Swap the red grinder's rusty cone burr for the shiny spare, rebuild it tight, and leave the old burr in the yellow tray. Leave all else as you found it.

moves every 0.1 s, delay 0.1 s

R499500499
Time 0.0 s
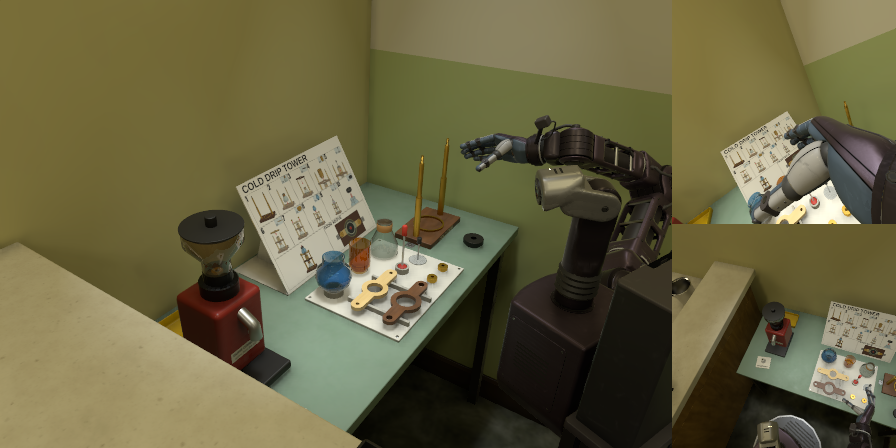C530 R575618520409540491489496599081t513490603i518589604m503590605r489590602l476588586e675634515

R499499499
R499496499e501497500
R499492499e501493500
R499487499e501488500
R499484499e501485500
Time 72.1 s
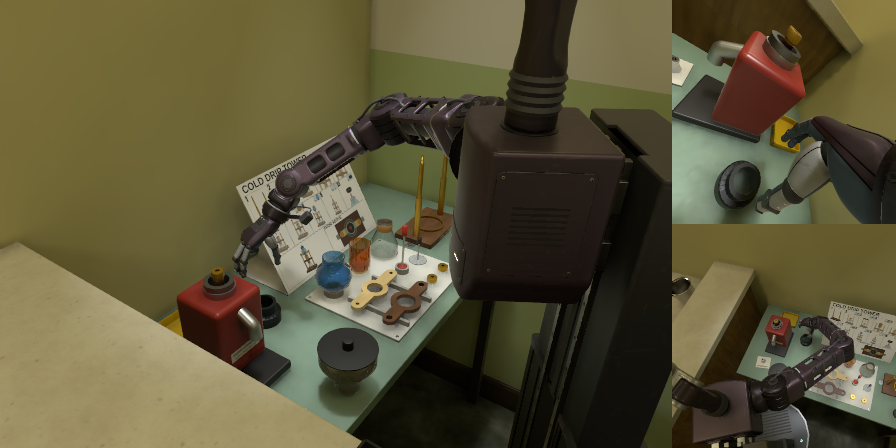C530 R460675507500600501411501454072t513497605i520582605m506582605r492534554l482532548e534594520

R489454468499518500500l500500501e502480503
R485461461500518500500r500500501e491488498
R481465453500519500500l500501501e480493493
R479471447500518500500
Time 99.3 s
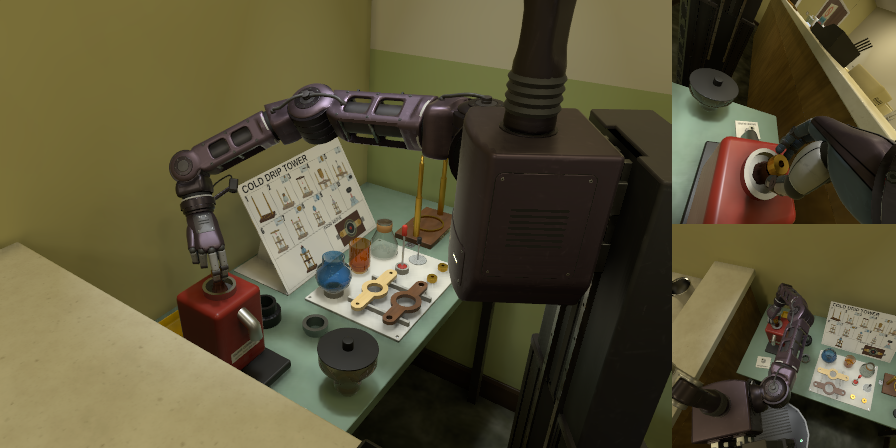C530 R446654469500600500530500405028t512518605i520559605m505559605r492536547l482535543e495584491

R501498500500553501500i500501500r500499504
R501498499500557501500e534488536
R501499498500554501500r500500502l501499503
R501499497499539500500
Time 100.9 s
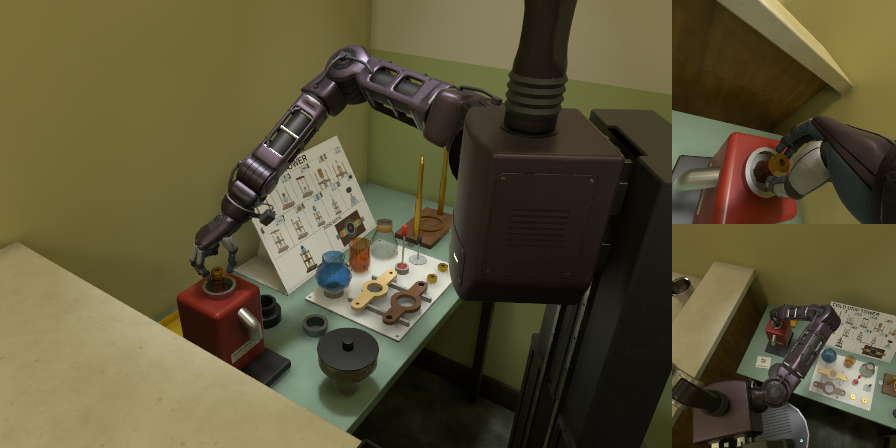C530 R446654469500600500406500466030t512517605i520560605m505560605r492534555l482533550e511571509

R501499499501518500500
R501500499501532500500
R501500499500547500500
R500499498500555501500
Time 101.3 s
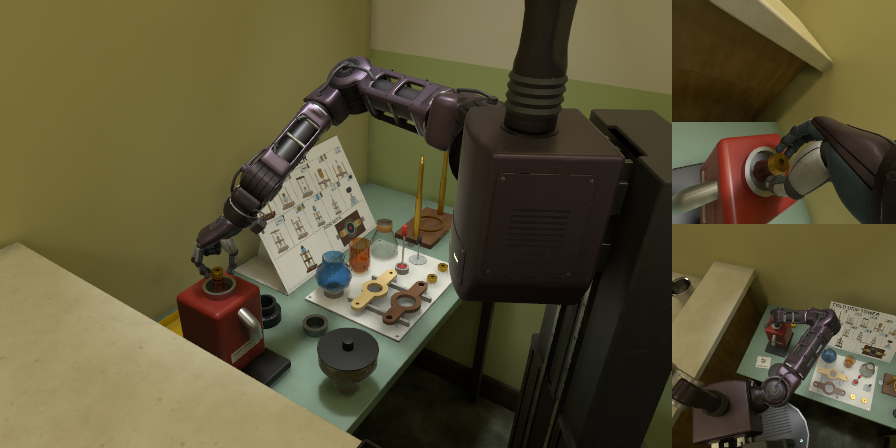C530 R446654469501600500400501500030t512517605i520560605m505560605r492534556l482533550e512576510

R500499498500557501500e471506473
R501500498501558500500e464492465
R501500499501558499500
R501500499501558499500
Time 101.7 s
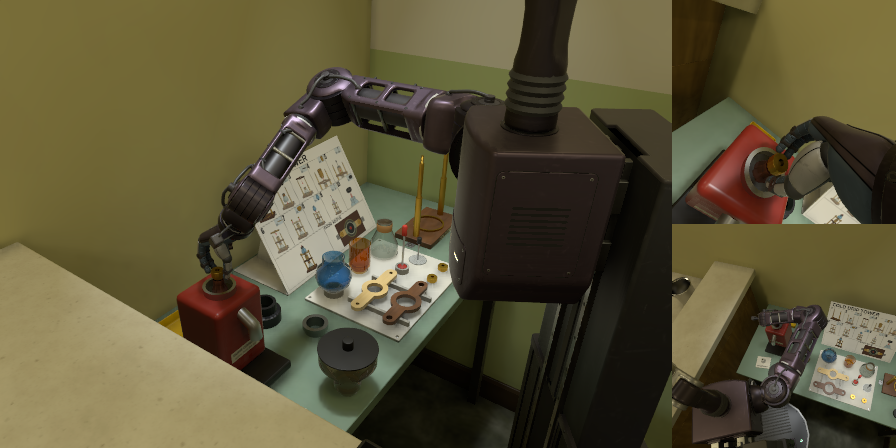C530 R446653469500600499429501570030t512517605i520560605m505560605r492534556l482533550e503579502

R501500499500557499500e466470444
R500497500501558500500e470468440
R500497499501557500500e478484447
R500497499501550500500e485492456
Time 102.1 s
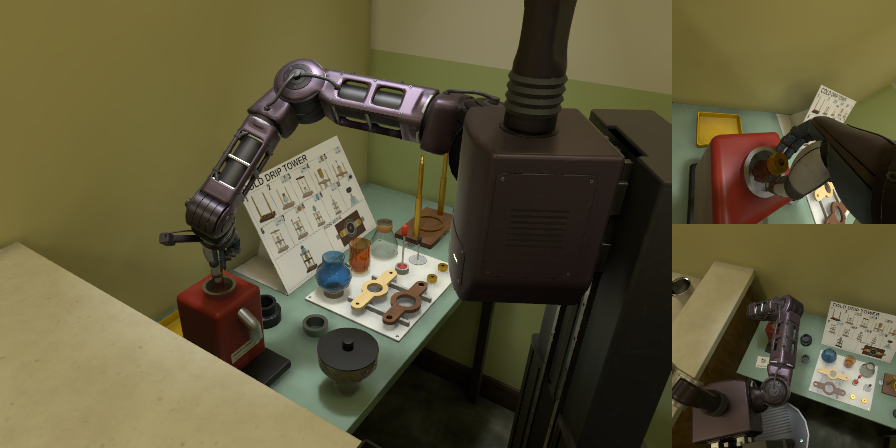C530 R446654469500600499499501600030t512517605i520560605m505560605r492534556l482533550e490571482

R500498499500539500500e490497466
R500499499500522500500
R501499499
hold
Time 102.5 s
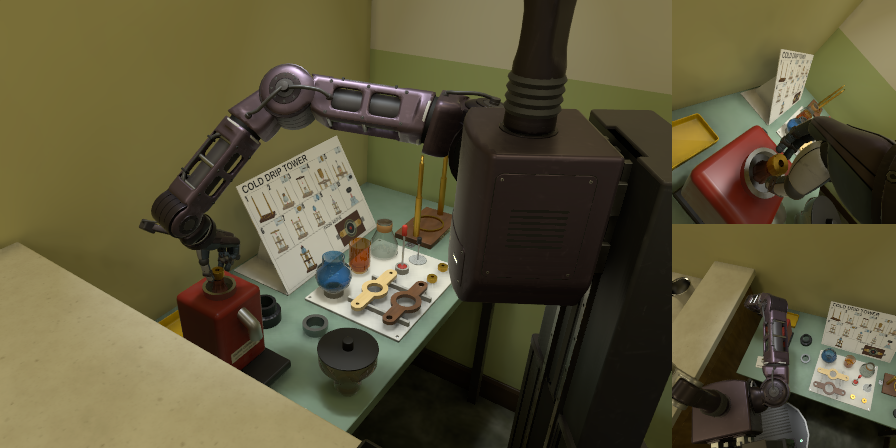C530 R446653469500600500544500590030t512517605i520560605m505560605r492534556l482533550e485569468

hold
hold
Rt500506500i500495500m500495500
R501499499500499500500
R501499499t500505500i500495500m500495500
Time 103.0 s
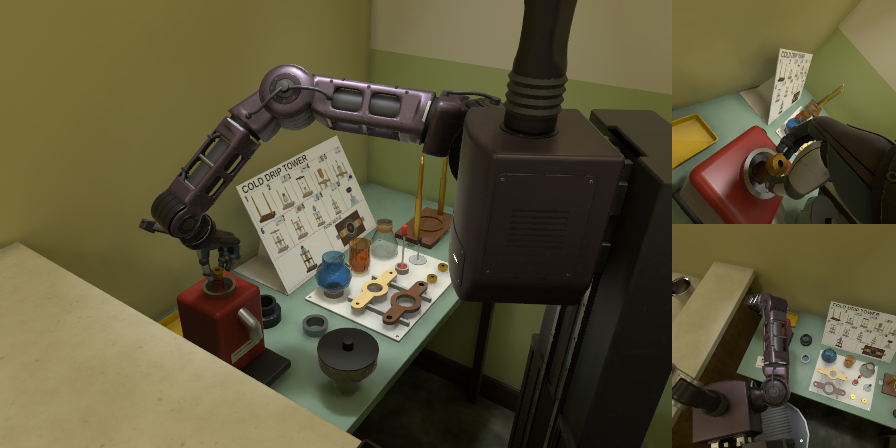C530 R446653469500600500544500590028t512519605i520559605m505559605r492534556l482533550e485569468

R501499499500498500500t500500499i500495500m500495500
Ri500495500m500495500
R501499499500496500500t500504499i499499499m500499499
R501499498500485501500t501511498i499498499m500498498r500500499l500500499
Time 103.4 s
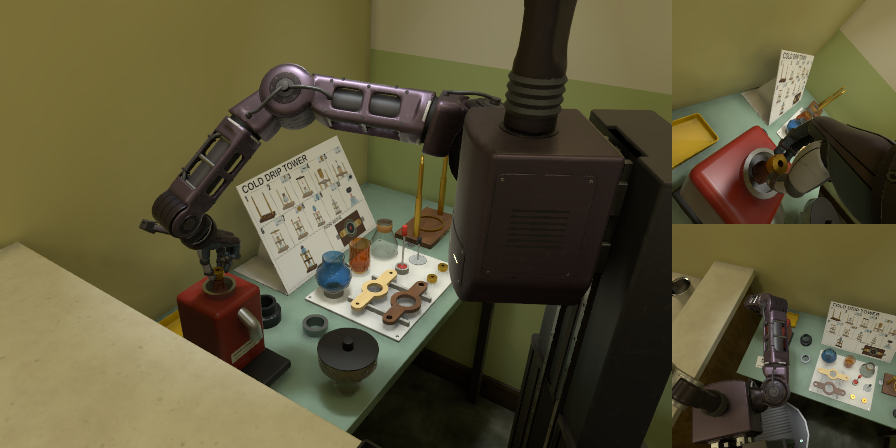C530 R446653469500600499542500591020t513521604i520554606m505553606r492534556l482533550e485569468

R501499498500472501500t501516496i499495498m500495497r500500497l501500498
R501499499500458500500t501516496i499493498m500494497
R501499500500449500500t501514496m500493497r500500498l501500498e510485523
R501499500500443500500i499492498r500500498l500500498e516495541
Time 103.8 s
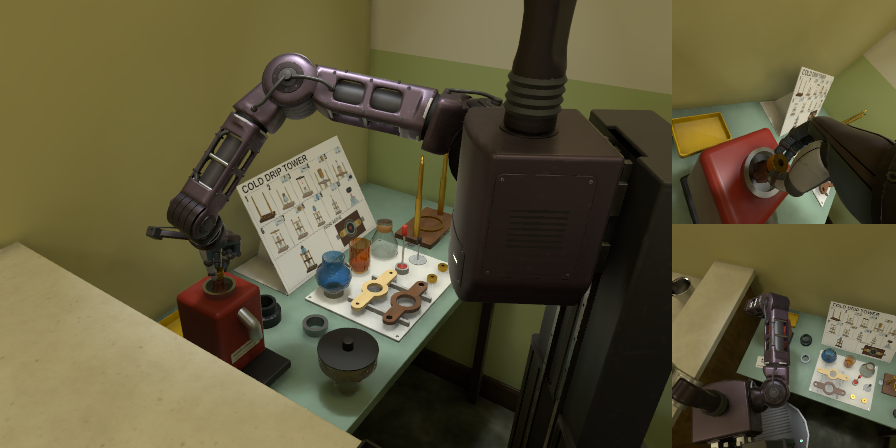C530 R446654469500600499509501600018t513524604i520555605m505554605r492534553l483533548e486564471

R501500499500443500500t500514496r500500498l500500498e522510555
R501500499500443500500r500500498l500500498e529519561
R501499498499443501500e535526560
R501499498499442501500r500500498l500501498e542529559
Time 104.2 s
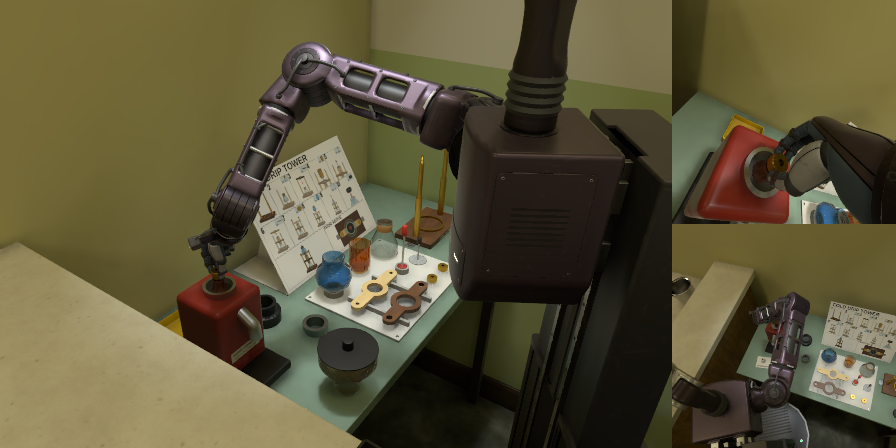C530 R446654469501600500437501577018t513524604i520554605m505554605r492534551l482533546e495566490

R501499498500442501500e542530549
R501499499500442501500e538522538
R502500499500445500500r500501498l500501499
R501499499499458500500
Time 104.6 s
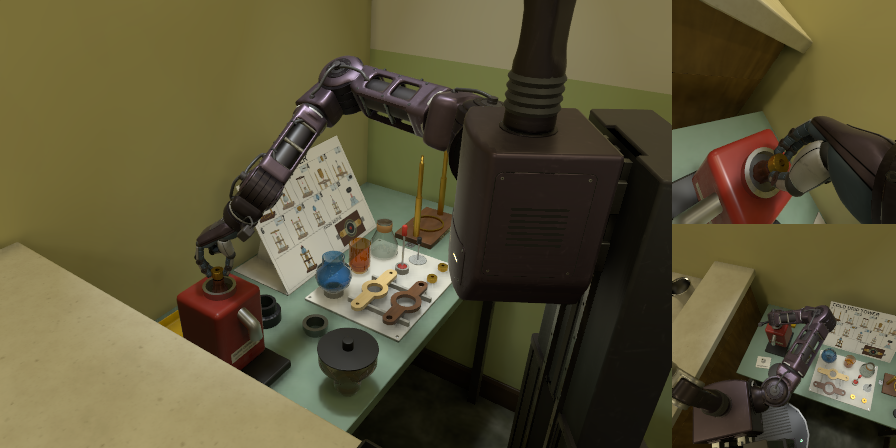C530 R446653469501600500400501509018t512524604i520554605m505555605r492534549l482534544e510576509

R501499499499471500500
R501499498500480500500
R502500498500482500500t503513496m500492497r499501499l500501500
R502499499500483500500
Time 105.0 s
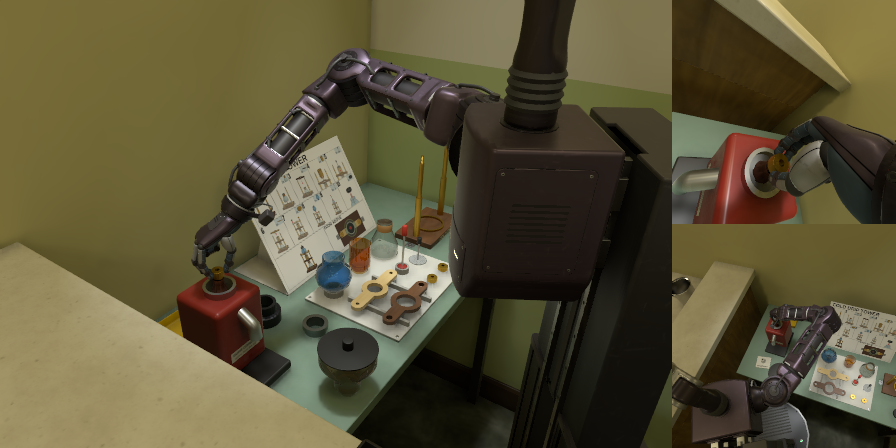C530 R446653469501600500407501462018t511524604i520554605m505555605r492534548l482534543e512572510

R501499499500483500500e494491493
R500500499501479500500
R501499499500474500500
R502499500500470500500
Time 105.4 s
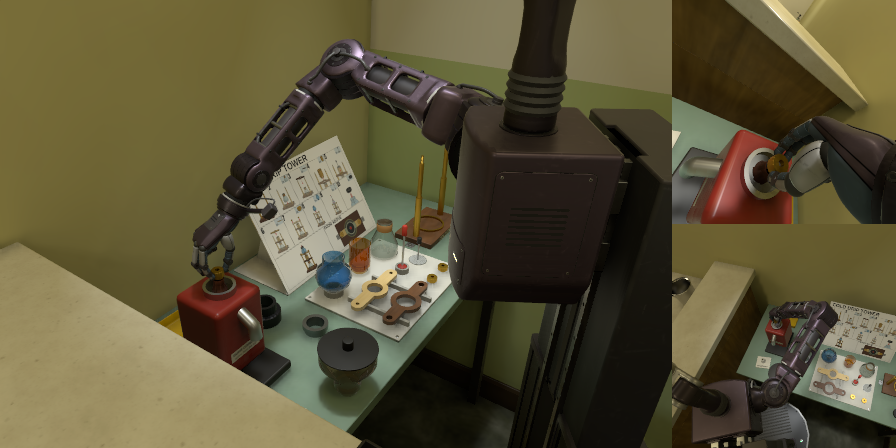C530 R445654469500600501419501441018t512523604i520553605m505553605r491535547l482535543e510570508

R502499499500468500500
R502499499500459500500e490524491
R502499499500450500500
R502499498500444501500
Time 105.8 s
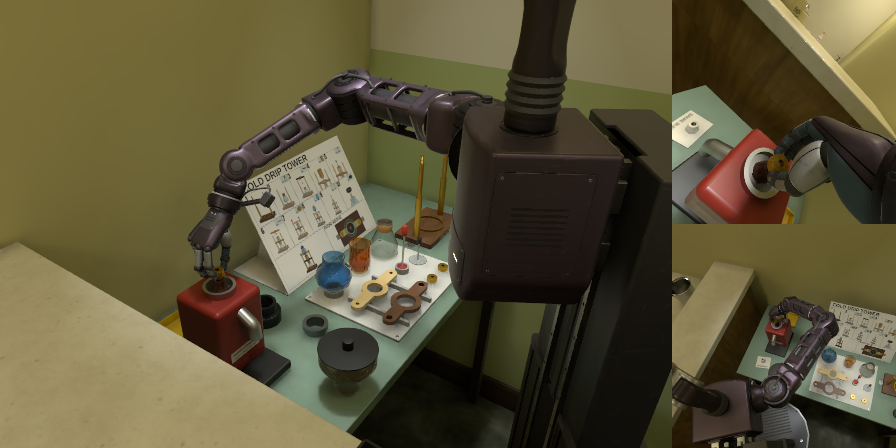C530 R445653469501600501453501412018t513524604i520554605m505554605r491535547l482535543e511583509

R502499498500443501500e465512462
R502499499500455500500
R502499499500471500500
R503500498500480500500e483493478
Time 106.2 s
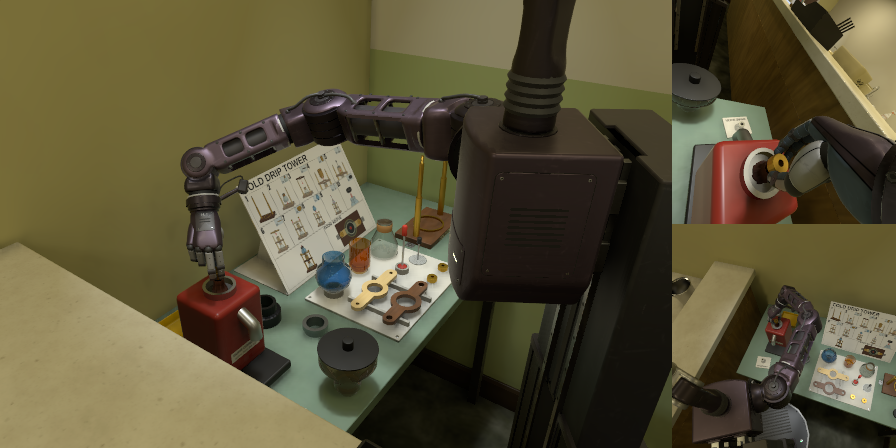C530 R445653469500600500522500403018t513524604i520554605m505554605r491535547l482535543e499588497

R503500498501483500500e479481474
R502498500502488500500e483480478
R501498500m500495498r500501500
hold
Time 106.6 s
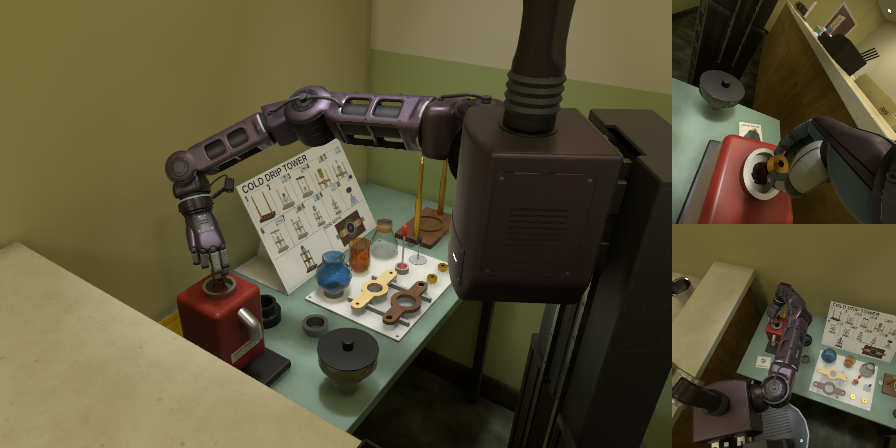C530 R445653468500600500545500410018t513523604i520553605m505553605r491535547l482535543e493583488

hold
hold
R502499500500501500500t501509498i499496499m500497499
Rt500501500i500499500m500499500
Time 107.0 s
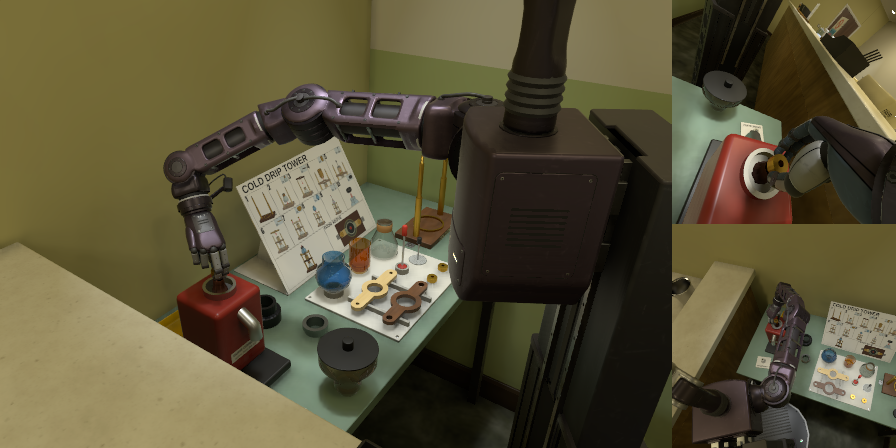C530 R445653468500600500545500411018t513523604i520553605m505553605r491536547l482535543e492583487

R502499499500501500500t500498500i500502500m500501500
R502499499500504500500t500496500i500504500m500503500e503503506
R502500499500515500500t501496500i500504500m500504500e512504519
R501500500500529500500e522504532
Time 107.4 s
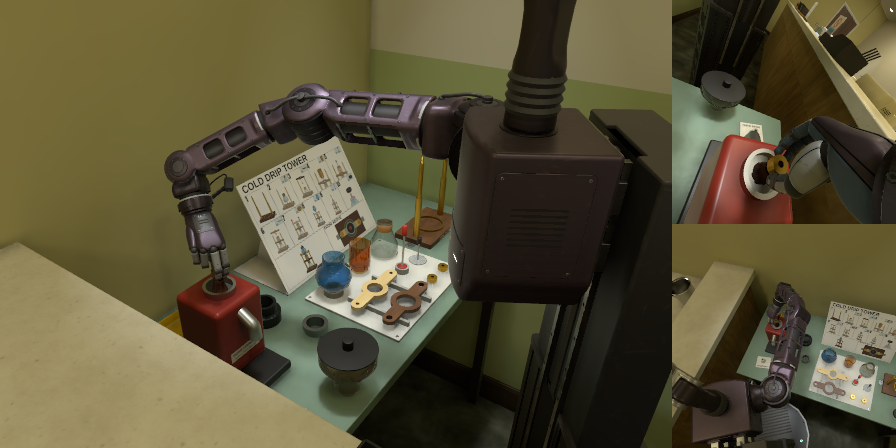C530 R446653468500600500543500410023t513520604i520556605m505555605r491536547l482535543e493583488

R501500500501543500500t500499500i500503500m500503500r500500501l500500501e532504542
R501499499501552500500r500500503l501498503
R501498498500557501500m500502500r500499503l500499503
R501497498499555501500r500498505l500498504
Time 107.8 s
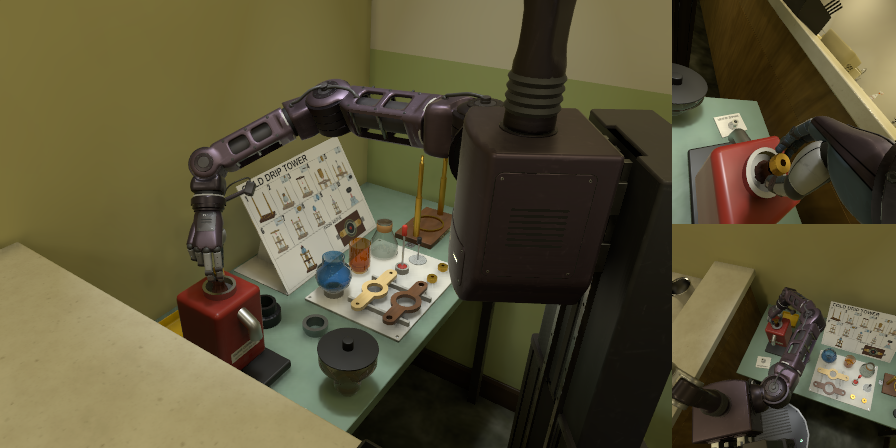C530 R446654469501600501492501400029t513518604i520560606m505559605r491536548l482535544e504584503

R501498498499542501500r500499503l500500503
R500499498499528500500r500500503l500500501
R500500498500520500500r500500502l501500501
R500500499500518500500e496477495
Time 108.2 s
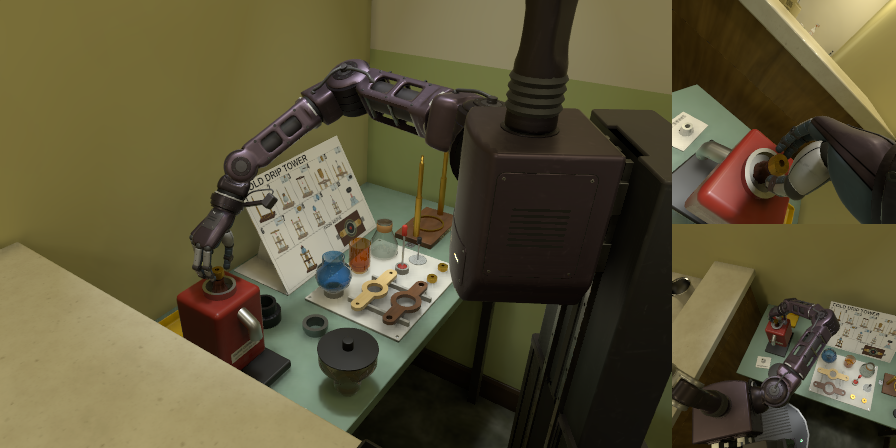C530 R446653469500600500437500422030t513518604i520560605m505561605r491534553l482534548e512577510

R501499499500517500500r500500501l500500501
R501499500501517500500r500500501l500500501e492477490
R502500499501517500500e495485493
R502500498500517499500e500495499
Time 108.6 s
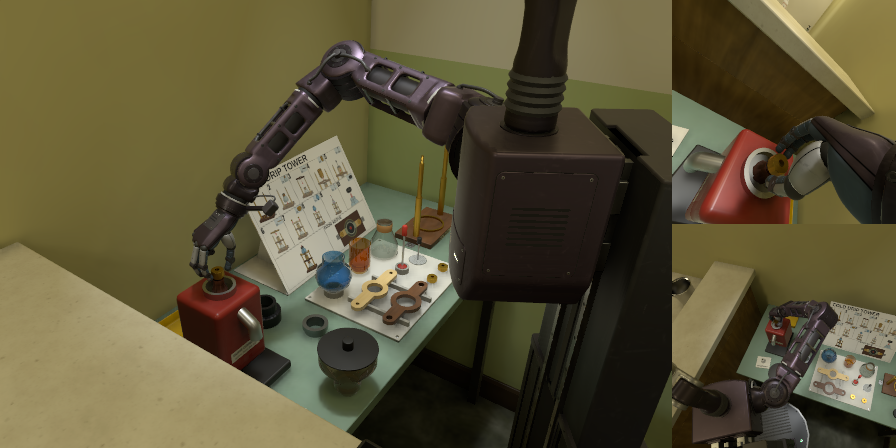C530 R446653469500600501421500439030t513518604i520560605m505561605r492534555l482533549e509567507

R501499498499516500500
R501499499500516500500
R500499500500516501500
R500499499500516500500
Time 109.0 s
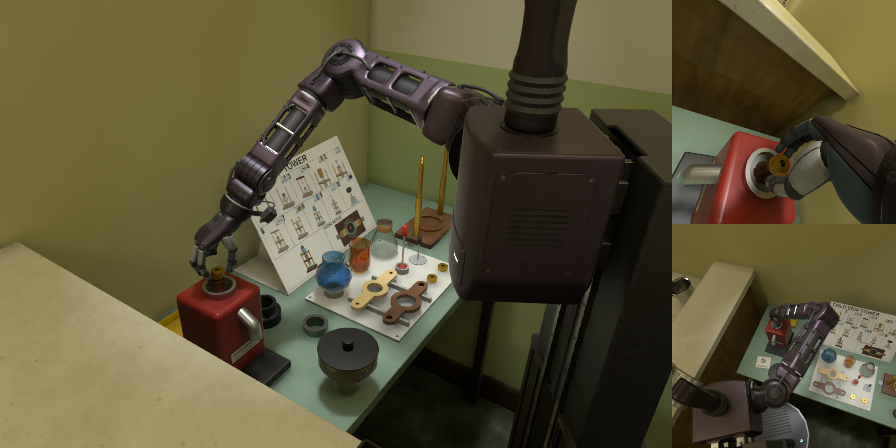C530 R446653469501600500409501458030t513518604i520560605m505561605r492534555l482533549e511569508

R500499499500516500500
R501500499500518500500
R501500499500531500500
R501500499501546500500
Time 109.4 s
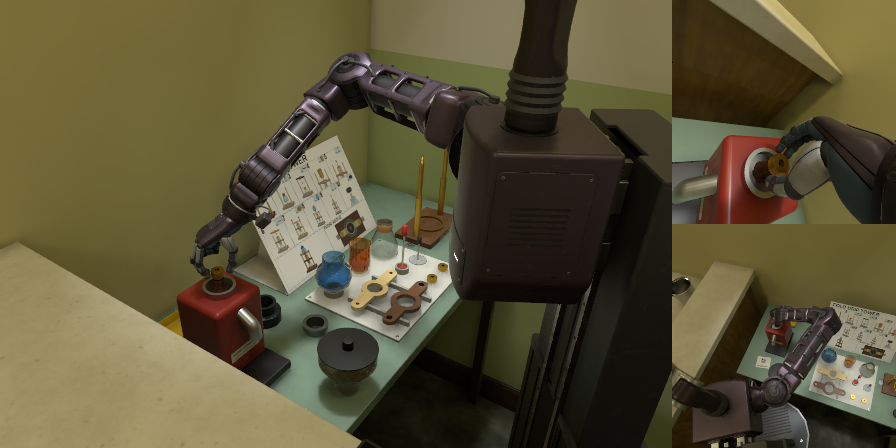C530 R446653469501600500402501479030t513518604i520560605m505561605r492534555l482533549e513574511

R500499499501555500500e480513483
R500499498500558501500e471506473
R500500498500558500500e465494465
R501500498501558500500
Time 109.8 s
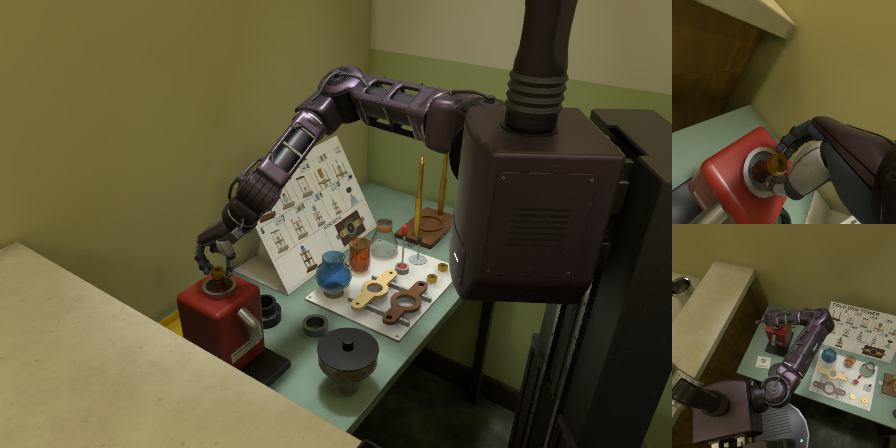C530 R446653469500600499411501546030t513518604i520560605m505561605r492534555l482533549e506580505

R501500499501558499500
R501499499501558499500e465469442
R500497500501558500500e471470442
R500497499501557500500e478483446
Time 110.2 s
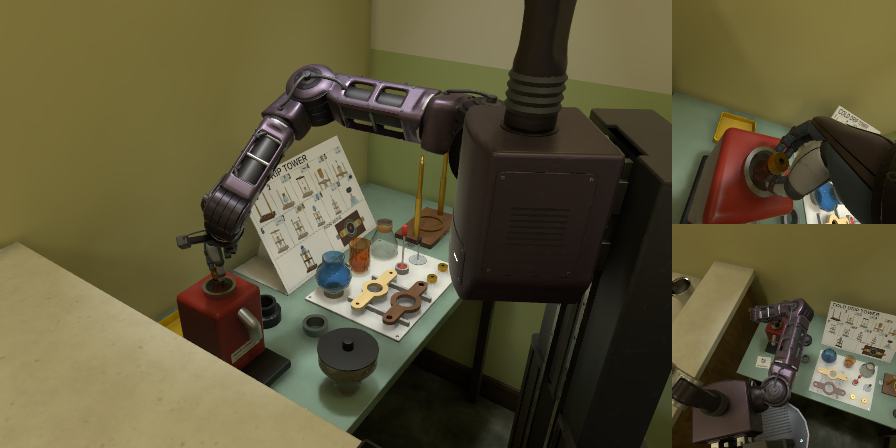C530 R446654469500600499470501595030t513518604i520560605m505561605r492534555l482533549e492573487

R501498499500550500500e485491456
R500498499500538500500e490496466
R500498499500523500500
hold
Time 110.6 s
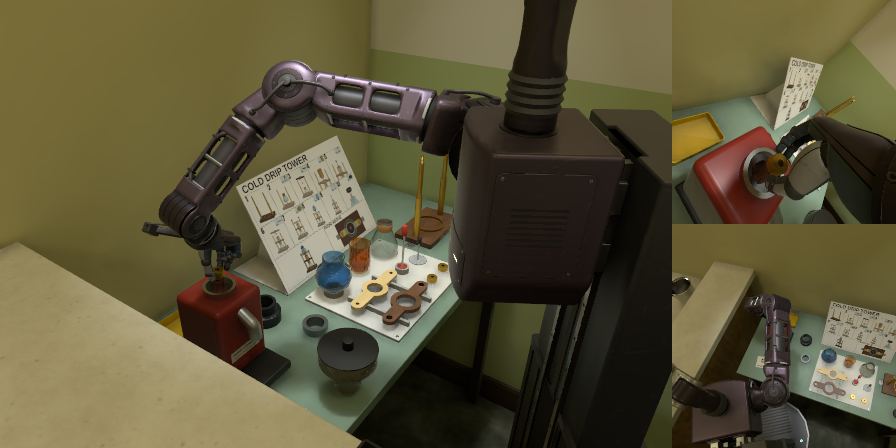C530 R446653469500600499537501593030t513518604i520560605m505561605r492534555l482533550e485568470

hold
hold
R501500499500499500500t500504500i500494500m500495500
hold
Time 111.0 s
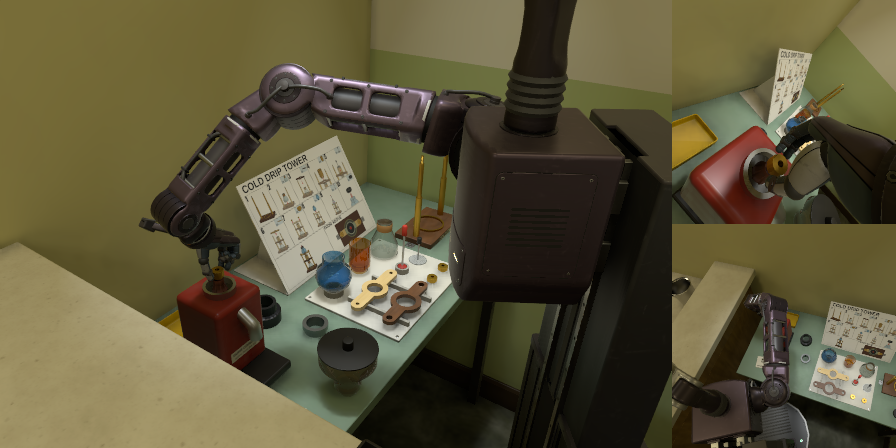C530 R446653469500600499544501590030t513518604i520560605m505561605r492534555l482533549e485569468

R501500499500498500500t500504500i500494500m500495500
Rt500504500i500494500m500495500
R501499499500498500500t500499500i499499500m500495500
R501499499500496500500t500502499i499497499m500499499
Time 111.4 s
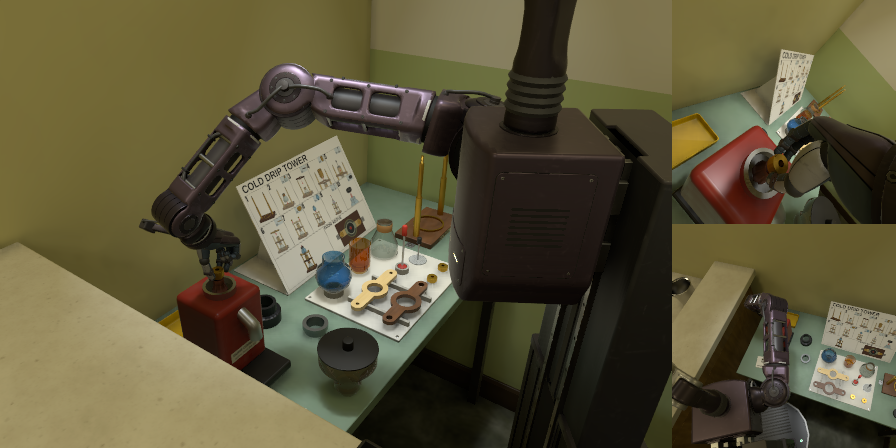C530 R446653469500600499542501591021t513521604i521555606m505555606r492534555l482533549e485569468

R501500499500485500500t500509498i499495498m500497498r500500499
R501500499501472500500t501515496i499492497m499495497r500500498l501500498
R501499499501458501500t501515496i499492498m499494498
R501499499500449500500i499492498r500500498e511484524
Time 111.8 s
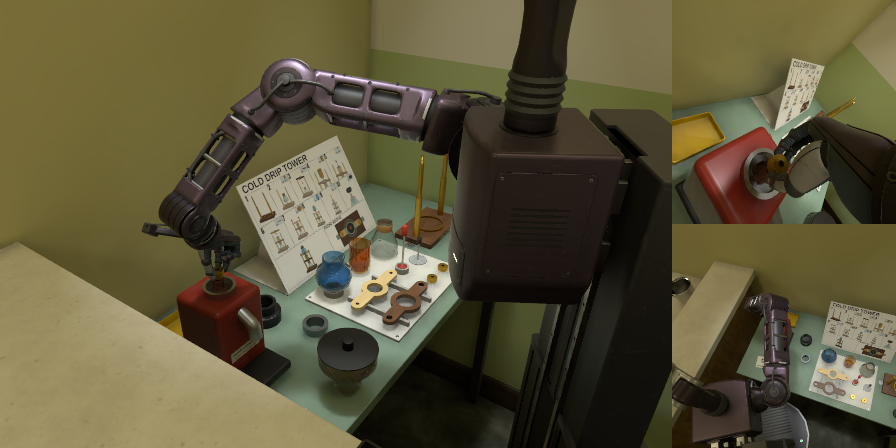C530 R446653469500600500524500597018t513522604i520553605m505553605r492534554l482533549e486566470

R502499499499444500500t500514496r500500498l500500498e516495541
R502499499499442500500i498491497r500500498e523509556
R502499499499442500500i498491497r500500498l500500498e530520563
R502499499500443500500e536527562
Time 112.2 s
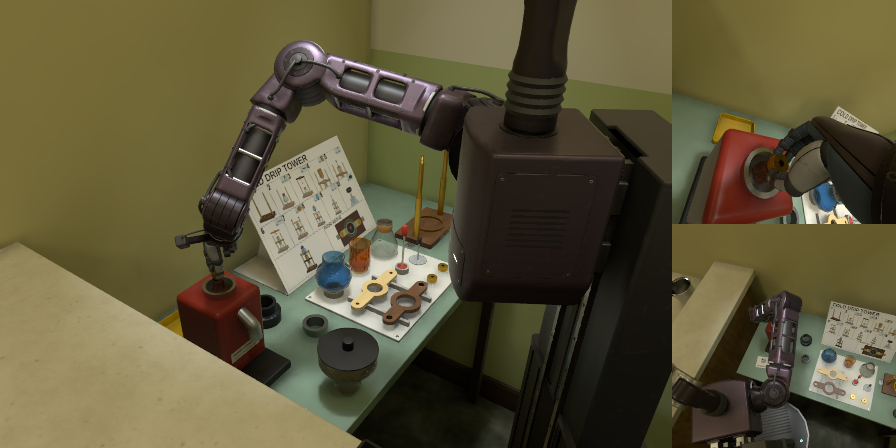C530 R446653469501600499452501588017t514523604i520554606m504553605r492534552l482533546e492563484

R502499498500443501500t498513497r500500498l500501498e540529556
R502499499500442501500e543530550
R502499499500442500500e538522538
R502500500500445500500t500512496m501492497r500501498l500501498
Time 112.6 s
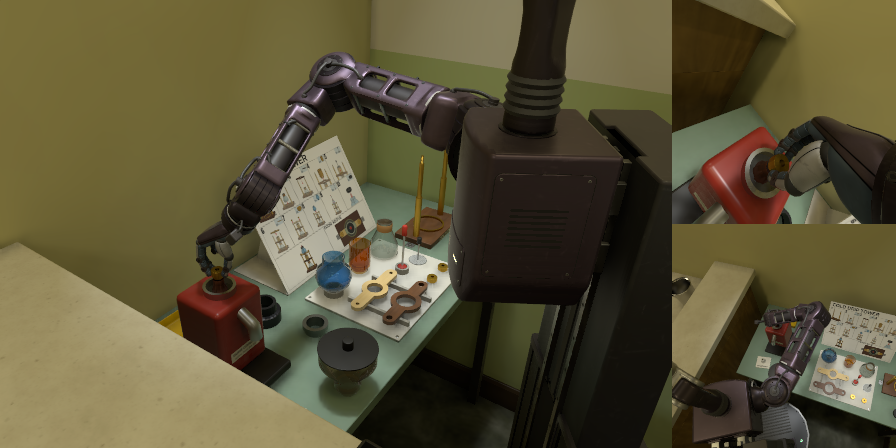C530 R446653468501600500404501528017t513524604i520554606m504555605r492534550l482534544e507574505

R501500500499458501500
R501499500499472501500
R501499500499479500500e496482495
R502500499500481499500r500501499
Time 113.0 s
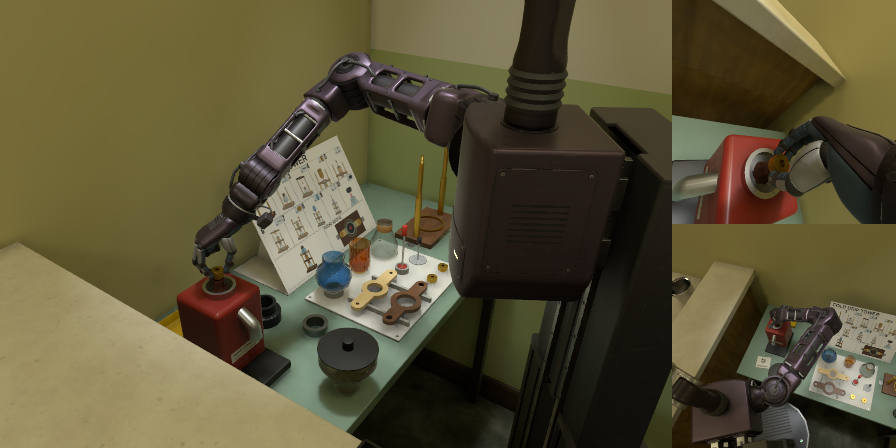C530 R446653468500600500405500469017t512524604i520554605m505555605r492535548l482535543e513574511

R501499500500482499500e489481488
R501499500500482500500
R500500500500479500500
R501499500500473500500
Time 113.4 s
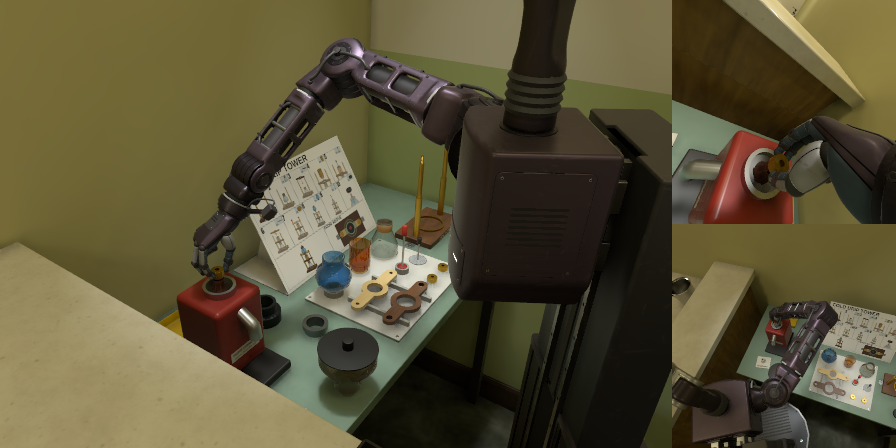C530 R446653468501600500416501445017t512523604i520553605m505554605r492536547l482535542e510568507

R502499500500470500500
R501499500500467500500
R501499500500458500500e488522489
R501499500500448501500
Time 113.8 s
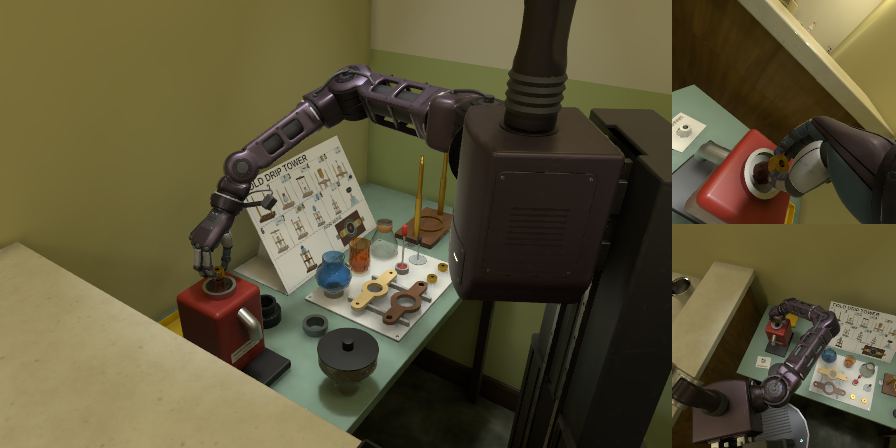C530 R445653469501600500443501418017t512523604i520553605m505554605r492536547l482535542e512581510

R501499499500443501500
R501499499500445500500e467510461
R501499499500459500500
R502499499500473500500e481499475
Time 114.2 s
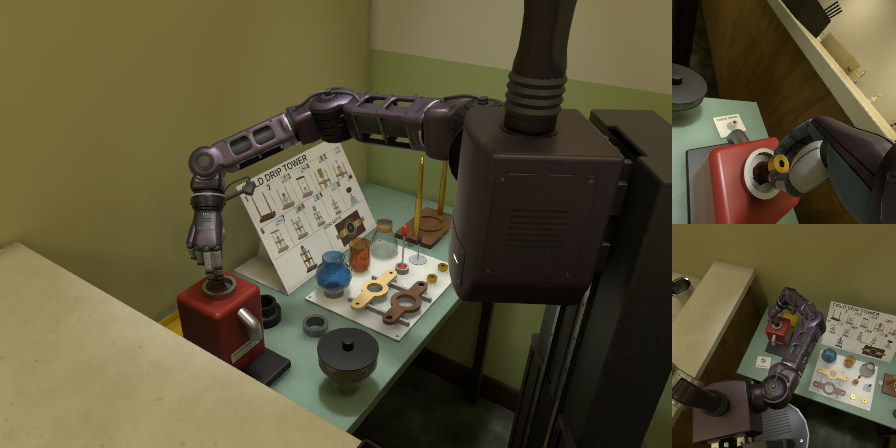C530 R446653469500600500512500401017t512523604i520553605m505554605r492536547l482535542e502588500

R502500498501481500500e484492478
R502499499501484500500e480480474
R501498499501490500500t502514497i499493498
R500498500
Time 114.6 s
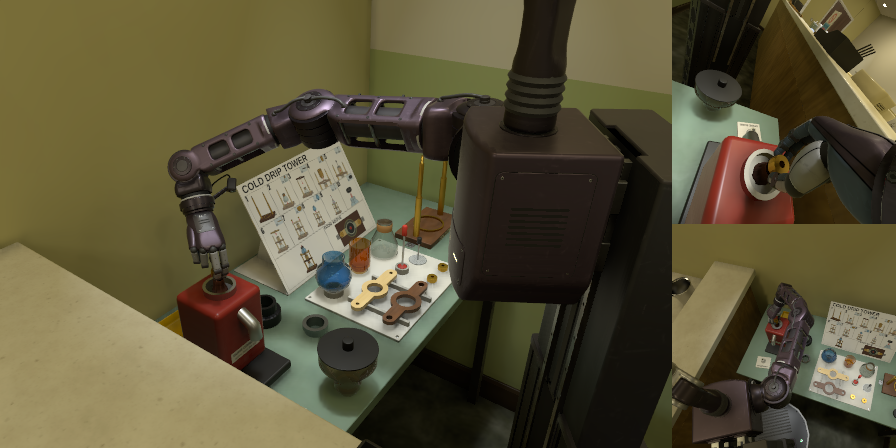C530 R446653468500600499542499409017t512522604i520552605m505553605r492536547l482535542e494585490

R501499500
hold
hold
Rt500507498i499496499m500497499
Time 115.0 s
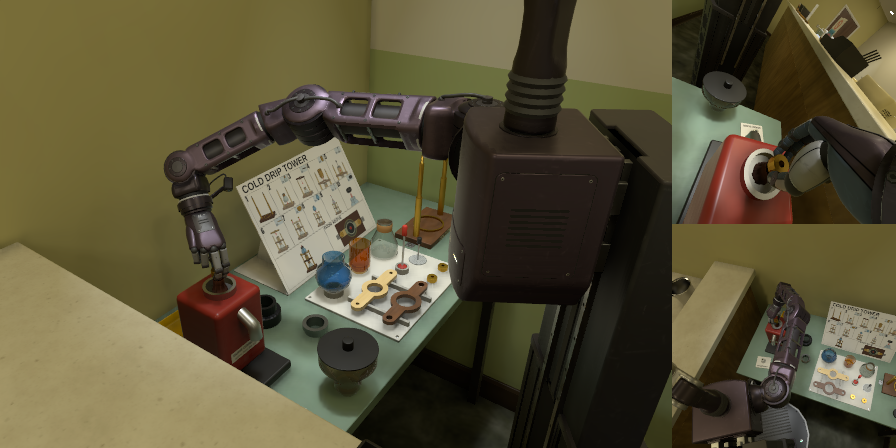C530 R446653469500600500545500411018t513523604i520553605m505554605r492536547l482535542e492583488

Rt500500499i500499500m500499500
R501499499500501500500t500498500i500502500m500502500
R501499499500504500500t500496500i500504500m500504500
R501500499500516500500t500495500i500508499m500506499r500500501l500500501e512503519
R501500499501529500500t500496500m500505500r500497503l500498504e523503533
R502500500501543500500t500499500i499503500r500498505l500499503e534503544
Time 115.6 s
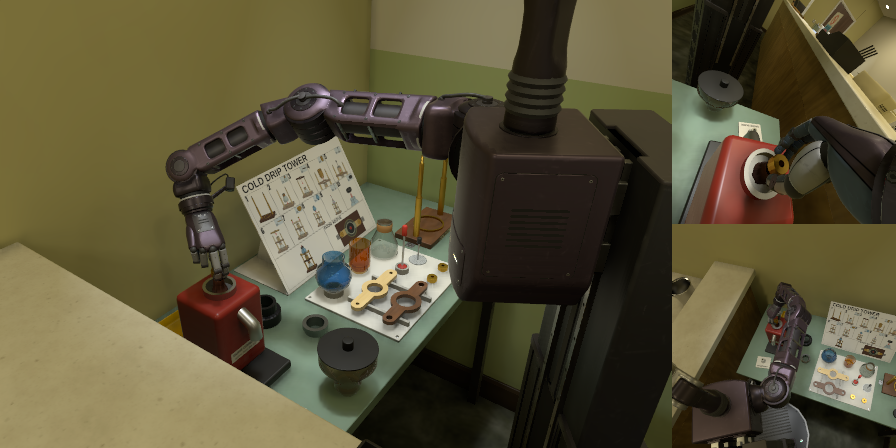C530 R445653468500600500537500407026t513519604i521558605m505558605r492536547l482535543e494583490

R502499500500552501500r500499503l501499505
R501498499500557501500r500500502
R501498498500555501500r500500502l501499503
R501498497499542501500
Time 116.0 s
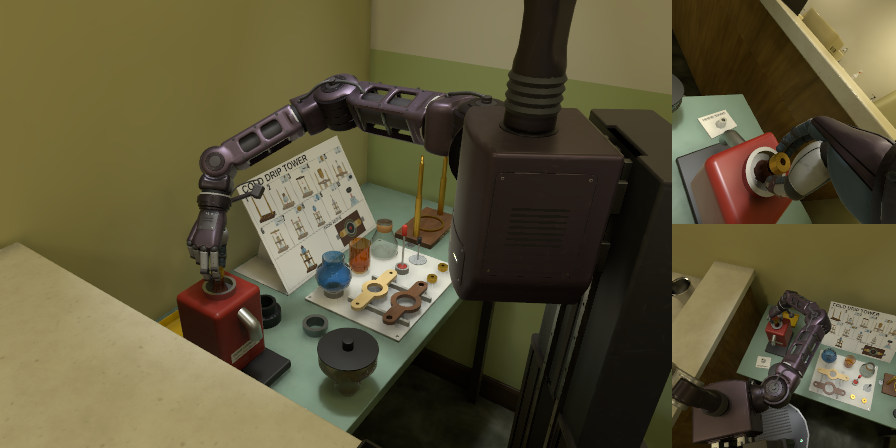C530 R446653469500600501472501404031t513518604i520561605m506561605r492534551l482533548e507582506

R500499498499528501500r500500502l500500501
R500500499499520500500r500500502l500500501
R500500499500517499500
R501499499500517500500
